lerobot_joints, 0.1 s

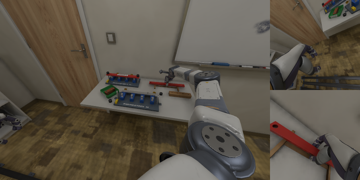R joints 86 76 -109 45 89 -39 27, 496 -808 8, 0 0 -100, 63 -78 1, 39, tips 15 20 125, 23 73 126, 6 74 125, -10 41 66, -21 39 60. L joints 72 51 -57 102 73 -74 14, 591 202 156, 0 0 -100, -84 54 0, 41, tips 15 -19 124, 24 -75 125, 7 -75 126, -10 -40 66, -21 -39 60. Torso joints 558. Base. Head -41 37. Camera 115 -57 527, 60 -52 -61, -66 -75 0
{"right_j1.pos": 85.9, "right_j2.pos": 75.8, "right_j3.pos": -108.8, "right_j4.pos": 44.6, "right_j5.pos": 89.0, "right_j6.pos": -38.7, "right_j7.pos": 27.5, "right_grip.pos": 40, "right_thumb_x.pos": 15.3, "right_thumb_y.pos": 20.2, "right_thumb_z.pos": 124.5, "right_index_x.pos": 23.4, "right_index_y.pos": 73.5, "right_index_z.pos": 125.5, "right_middle_x.pos": 5.8, "right_middle_y.pos": 74.3, "right_middle_z.pos": 125.0, "right_ring_x.pos": -9.9, "right_ring_y.pos": 40.6, "right_ring_z.pos": 65.8, "right_little_x.pos": -21.4, "right_little_y.pos": 38.8, "right_little_z.pos": 59.7, "left_j1.pos": 72.1, "left_j2.pos": 50.8, "left_j3.pos": -57.4, "left_j4.pos": 102.3, "left_j5.pos": 73.5, "left_j6.pos": -74.2, "left_j7.pos": 13.8, "left_grip.pos": 43, "left_thumb_x.pos": 14.6, "left_thumb_y.pos": -19.1, "left_thumb_z.pos": 124.3, "left_index_x.pos": 23.9, "left_index_y.pos": -74.8, "left_index_z.pos": 125.3, "left_middle_x.pos": 6.5, "left_middle_y.pos": -75.4, "left_middle_z.pos": 125.5, "left_ring_x.pos": -10.0, "left_ring_y.pos": -40.0, "left_ring_z.pos": 66.1, "left_little_x.pos": -20.9, "left_little_y.pos": -38.8, "left_little_z.pos": 59.8, "t1.pos": 558.1, "forward.pos": 0.0, "left.pos": 0.0, "turn_left.pos": 0.0, "pan.pos": -41.0, "tilt.pos": 37.5}

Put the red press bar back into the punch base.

{"right_j1.pos": 85.9, "right_j2.pos": 75.8, "right_j3.pos": -108.8, "right_j4.pos": 44.6, "right_j5.pos": 88.9, "right_j6.pos": -38.8, "right_j7.pos": 27.5, "right_grip.pos": 14, "right_thumb_x.pos": 15.3, "right_thumb_y.pos": 31.9, "right_thumb_z.pos": 124.5, "right_index_x.pos": 23.4, "right_index_y.pos": 61.3, "right_index_z.pos": 125.6, "right_middle_x.pos": 5.8, "right_middle_y.pos": 62.6, "right_middle_z.pos": 125.1, "right_ring_x.pos": -9.9, "right_ring_y.pos": 40.6, "right_ring_z.pos": 65.7, "right_little_x.pos": -21.1, "right_little_y.pos": 38.8, "right_little_z.pos": 59.7, "left_j1.pos": 72.1, "left_j2.pos": 50.7, "left_j3.pos": -57.4, "left_j4.pos": 102.3, "left_j5.pos": 73.5, "left_j6.pos": -74.2, "left_j7.pos": 13.8, "left_grip.pos": 43, "left_thumb_x.pos": 14.7, "left_thumb_y.pos": -18.9, "left_thumb_z.pos": 124.3, "left_index_x.pos": 23.9, "left_index_y.pos": -74.2, "left_index_z.pos": 125.3, "left_middle_x.pos": 6.5, "left_middle_y.pos": -75.5, "left_middle_z.pos": 125.5, "left_ring_x.pos": -10.0, "left_ring_y.pos": -40.0, "left_ring_z.pos": 66.2, "left_little_x.pos": -20.6, "left_little_y.pos": -38.8, "left_little_z.pos": 59.8, "t1.pos": 558.1, "forward.pos": 0.0, "left.pos": 0.0, "turn_left.pos": 0.0, "pan.pos": -40.8, "tilt.pos": 37.5}
